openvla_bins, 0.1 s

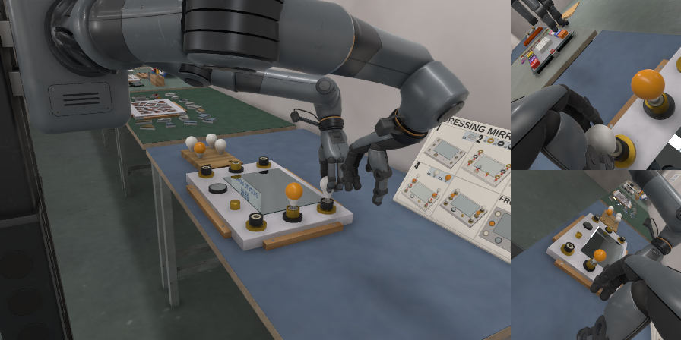R 205 37 728, -2 93 36, -42 -33 84, 51, tips 16 13 124, 27 81 125, 6 80 125, -13 40 67. L 193 33 1014, -1 91 42, -20 -41 89, 38, tips 18 -17 123, 26 -72 125, 6 -71 124, -14 -43 56. Base. Camera 507, 1 -93 -36

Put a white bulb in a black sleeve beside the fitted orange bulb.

128 128 128 128 128 128 136 128 128 128 128 128 128 128 128 128 128 128 128 128 128 128 128 128 128 107 128 129 128 128 127 128 128 127 128 128 128 128 128 128 128
